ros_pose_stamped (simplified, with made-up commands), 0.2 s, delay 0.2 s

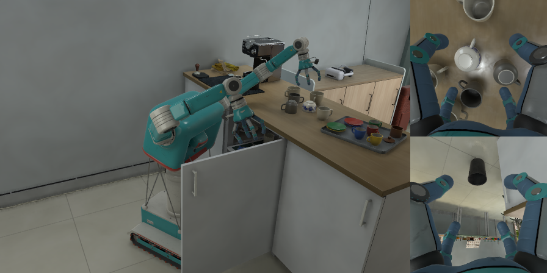R 558 -270 1008, 49 0 -87, 62 70 35, 85, tips 0 -49 123, 49 0 123, 0 49 123, -49 0 123. L 529 505 1044, 35 1 -94, 31 -95 10, 97, tips 0 56 123, 55 0 123, 0 -55 123, -55 0 123. Base. Camera 1088 -1462 1618, -48 76 -43, 84 54 3
right_pose: {position: {x: 0.5584, y: -0.2701, z: 1.0083}, orientation: {x: 0.373, y: 0.892, z: 0.097, w: 0.235}}
right_gripper: {position: 0.0845}
right_thumb: {thumb_x: 0.0000, thumb_y: -0.0486, thumb_z: 0.1226}
right_index: {index_x: 0.0489, index_y: 0.0000, index_z: 0.1229}
right_middle: {middle_x: 0.0000, middle_y: 0.0493, middle_z: 0.1228}
right_ring: {ring_x: -0.0488, ring_y: 0.0000, ring_z: 0.1227}
left_pose: {position: {x: 0.5285, y: 0.5047, z: 1.0438}, orientation: {x: 0.971, y: 0.164, z: 0.175, w: 0.024}}
left_gripper: {position: 0.0973}
left_thumb: {thumb_x: 0.0000, thumb_y: 0.0557, thumb_z: 0.1231}
left_index: {index_x: 0.0550, index_y: 0.0000, index_z: 0.1227}
left_middle: {middle_x: 0.0000, middle_y: -0.0550, middle_z: 0.1227}
left_ring: {ring_x: -0.0551, ring_y: 0.0000, ring_z: 0.1227}
base: {forward: 0.0000, left: 0.0000, turn_left: 0.000}

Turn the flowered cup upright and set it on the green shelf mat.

right_pose: {position: {x: 0.5585, y: -0.2702, z: 1.0082}, orientation: {x: 0.373, y: 0.892, z: 0.097, w: 0.235}}
right_gripper: {position: 0.0846}
right_thumb: {thumb_x: 0.0000, thumb_y: -0.0488, thumb_z: 0.1226}
right_index: {index_x: 0.0488, index_y: 0.0000, index_z: 0.1227}
right_middle: {middle_x: 0.0000, middle_y: 0.0498, middle_z: 0.1229}
right_ring: {ring_x: -0.0492, ring_y: 0.0000, ring_z: 0.1227}
left_pose: {position: {x: 0.5336, y: 0.5513, z: 0.9841}, orientation: {x: 0.978, y: 0.163, z: 0.121, w: -0.037}}
left_gripper: {position: 0.0976}
left_thumb: {thumb_x: 0.0000, thumb_y: 0.0550, thumb_z: 0.1237}
left_index: {index_x: 0.0554, index_y: 0.0000, index_z: 0.1227}
left_middle: {middle_x: 0.0000, middle_y: -0.0554, middle_z: 0.1227}
left_ring: {ring_x: -0.0554, ring_y: 0.0000, ring_z: 0.1227}
base: {forward: 0.0001, left: 0.0000, turn_left: 0.000}
